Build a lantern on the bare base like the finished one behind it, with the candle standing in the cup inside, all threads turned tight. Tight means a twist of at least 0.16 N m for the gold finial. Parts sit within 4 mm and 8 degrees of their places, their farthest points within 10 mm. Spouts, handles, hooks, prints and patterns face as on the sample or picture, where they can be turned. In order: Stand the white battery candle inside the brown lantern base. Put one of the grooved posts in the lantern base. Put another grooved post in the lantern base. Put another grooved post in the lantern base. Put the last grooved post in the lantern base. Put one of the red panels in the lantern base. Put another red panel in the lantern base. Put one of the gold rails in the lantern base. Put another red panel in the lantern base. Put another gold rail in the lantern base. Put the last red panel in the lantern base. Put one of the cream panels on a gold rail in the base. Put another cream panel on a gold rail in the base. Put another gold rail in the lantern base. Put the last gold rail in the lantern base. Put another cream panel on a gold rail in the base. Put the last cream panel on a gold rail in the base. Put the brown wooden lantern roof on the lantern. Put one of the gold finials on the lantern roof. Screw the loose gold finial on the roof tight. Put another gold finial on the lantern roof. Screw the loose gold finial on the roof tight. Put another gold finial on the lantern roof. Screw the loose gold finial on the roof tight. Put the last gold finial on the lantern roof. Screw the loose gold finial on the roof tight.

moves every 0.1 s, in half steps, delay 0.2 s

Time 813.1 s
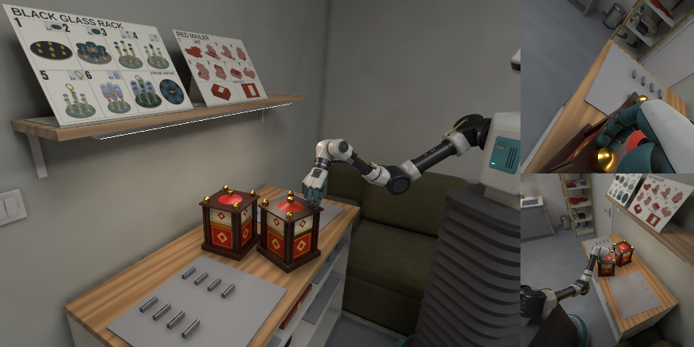C519 R556621510499600501460501408027t515526625i523568626m506568625r490540566l478539559e637599533

R506494498498436501500t500501500i500498500
R506494498498460501500t500506498i500497499m500498499r500500499
R504496499500482500500t500512496i499495498m500496498r500500497l501500498
Rt499510497i500496499m500497499
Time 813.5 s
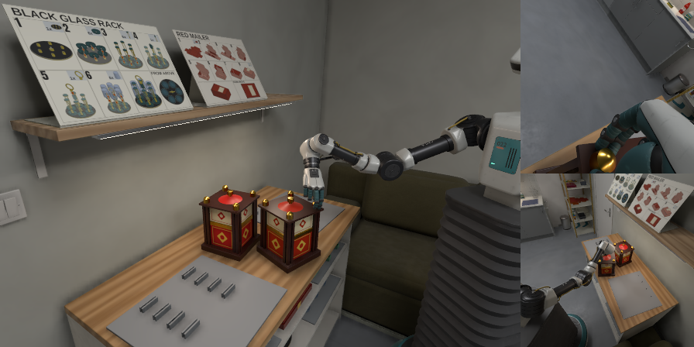C519 R556620510499600500507500400019t516529625i524563626m506564625r490540566l478539559e629585530

Rt499510497m500497499r500500497l501500497
Rt499510497r500500497
Rm500496498r500500497l501500497
R503494497500510500500r500500497
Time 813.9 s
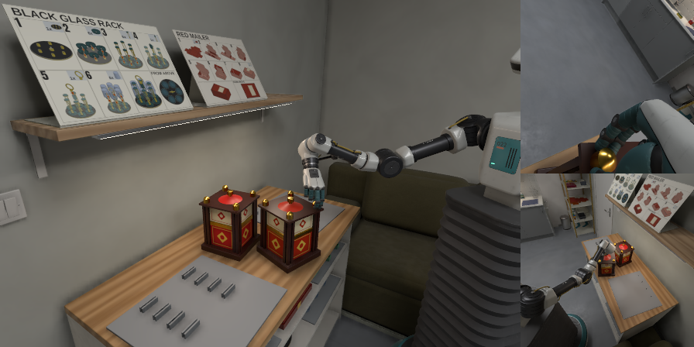C519 R556620510499600500509500400017t516530624i524562625m506564625r490540562l479539556e628584530

R503494497500524500500t498510497r500500497l500500498
R502494499500548500500t499512497i499496499l500500498
R502496499502574501500t500513496i499496498m499495498r500501498
R501496498502596501500t500515496i499495498m499494498r500501498l500501498
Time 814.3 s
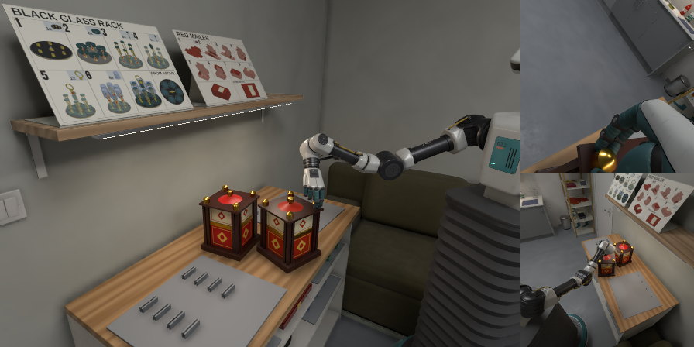C519 R556620510500600500493500400017t515530624i524561625m507564625r490540559l479539554e631590532

R501496498501610502500t500514496
R501496498500616500500r499501499
R501496498500620500500r499501499l500501499
R500496500500620500500
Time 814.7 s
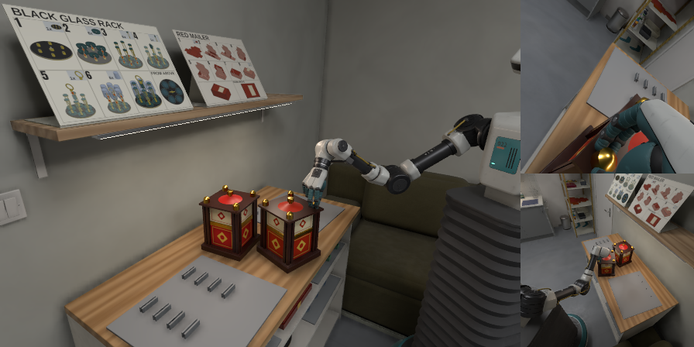C519 R556620510500600501430500429017t515531624i524562625m506565625r490541557l479540552e642606531

R500494500502620501500
R502494501502618501500r500502499l500501500
R502496501502620499500t500509497i499496499m500495498
R503496503502620499500
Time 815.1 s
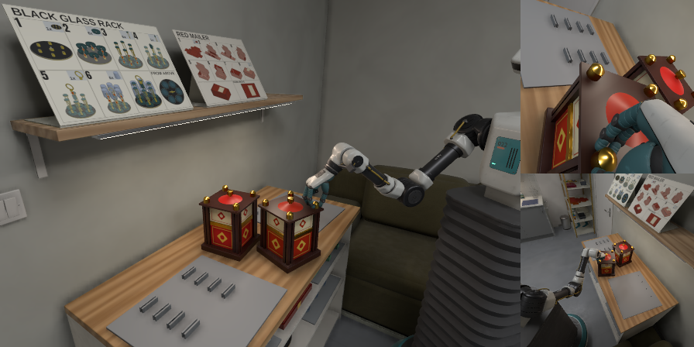C519 R556620509500600500400500502017t515531624i524562625m506565625r490542556l478541551e649611515

R503494503504618499500
R505494503504618499500i499496499
R505494503502620499500t500511497
R505494503502610499500t500512497i499495498m500494498
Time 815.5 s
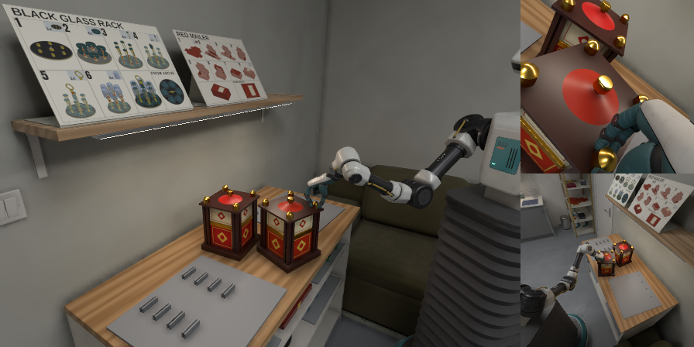C519 R555620509501600499433501574017t515531624i524562625m506565625r490543556l478542551e645603503

R507494502502596499500t500513497i499494498
R507494502502574499500t500506498i499497499m500497499
R507494502500554500500t500499500i500501500m499500500
R509494502499524498500t500498500i500503500m500503500
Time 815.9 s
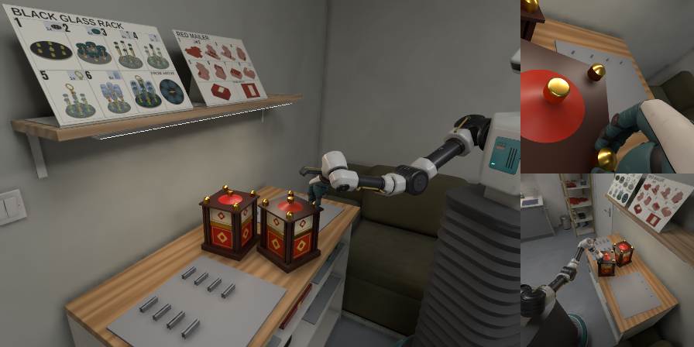C519 R555620509500600500492500600017t515531624i524562625m507565625r490543556l478542551e636587499

R509494502499494498500t500496500i500505500m500505500
R506496500499462498500m500504500
R502498499500434500500m500501500
R501500498500412500500i500502500m500499500
